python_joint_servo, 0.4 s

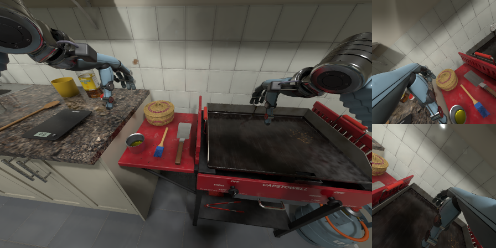R joints 57 65 -15 123 54 -96 50, 560 -212 1051, 0 0 -100, 100 0 0, 108, tips 16 23 126, 25 155 127, 7 155 127, -11 156 122, -28 156 103. L joints 54 81 -2 128 73 -95 51, 496 254 1116, 1 -1 -100, -100 0 -1, 108, tips 16 -23 126, 25 -155 127, 6 -155 127, -11 -156 122, -28 -156 103. Torso joints 320. Camera 155 9 1288, 78 9 -63, 11 -99 0
right.servo_j([1.000, 1.134, -0.268, 2.145, 0.951, -1.674, 0.869])
right.gripper.move(0.108)
right.move_thumb(0.016, 0.023, 0.126)
right.move_index(0.025, 0.155, 0.127)
right.move_middle(0.007, 0.155, 0.127)
right.move_ring(-0.011, 0.156, 0.122)
right.move_little(-0.028, 0.156, 0.103)
left.servo_j([0.942, 1.418, -0.036, 2.226, 1.280, -1.660, 0.883])
left.gripper.move(0.108)
left.move_thumb(0.016, -0.023, 0.126)
left.move_index(0.025, -0.155, 0.127)
left.move_middle(0.006, -0.155, 0.127)
left.move_ring(-0.011, -0.156, 0.122)
left.move_little(-0.028, -0.156, 0.103)
torso.move(0.320)

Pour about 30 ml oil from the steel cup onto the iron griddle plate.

right.servo_j([0.958, 1.186, -0.202, 2.116, 1.001, -1.641, 0.810])
left.servo_j([0.522, 1.378, 0.211, 2.295, 1.155, -1.475, 0.828])
